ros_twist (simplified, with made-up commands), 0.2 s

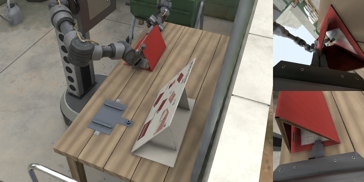R 478 -111 818, -7 65 -76, 99 13 2, 0. L 408 102 891, 5 -99 -12, 80 11 -59, 2. Base. Camera 1082 -1236 1872, -35 62 -70, 87 50 1

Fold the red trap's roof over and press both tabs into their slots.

right_twist: {linear: {x: 0.000, y: 0.000, z: 0.000}, angular: {x: 0.00, y: 0.00, z: 0.00}}
right_gripper: {position: 0.000}
left_twist: {linear: {x: -0.003, y: 0.000, z: -0.014}, angular: {x: 0.02, y: -0.17, z: 0.00}}
left_gripper: {position: 0.000}
cmd_vel: {linear: {x: 0.000, y: 0.000}, angular: {z: 0.00}}
